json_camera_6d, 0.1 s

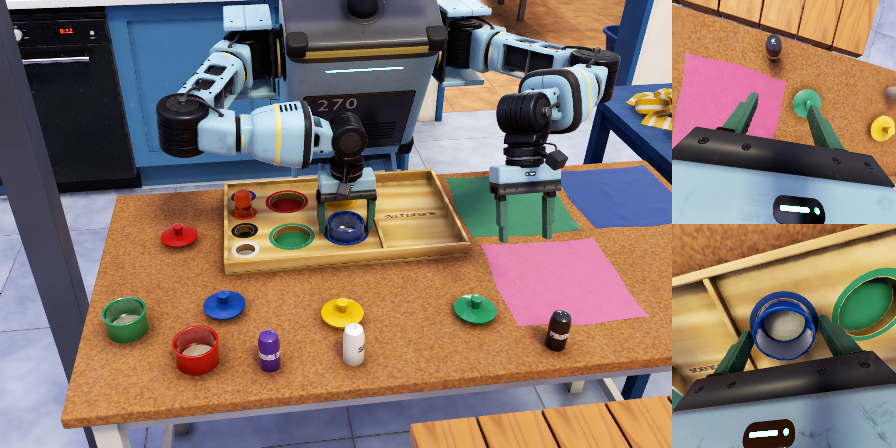R 21 1 1399, 0 83 56, -99 8 -13, 90. L 332 17 1167, 6 98 16, -99 8 -13, 69. Base. Camera 838, 0 -82 -57
{"right": {"position": [0.021, 0.001, 1.399], "rotation": [0.152, 0.554, -0.819, -0.988, 0.084, -0.126], "gripper": 0.090}, "left": {"position": [0.332, 0.017, 1.167], "rotation": [0.137, 0.154, -0.979, -0.989, 0.081, -0.126], "gripper": 0.069}, "base": [0.000, 0.000, 0.000]}

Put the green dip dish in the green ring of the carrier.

{"right": {"position": [0.021, -0.001, 1.398], "rotation": [0.151, 0.553, -0.819, -0.988, 0.083, -0.127], "gripper": 0.090}, "left": {"position": [0.332, 0.017, 1.167], "rotation": [0.137, 0.154, -0.979, -0.989, 0.081, -0.126], "gripper": 0.069}, "base": [0.000, 0.000, 0.000]}
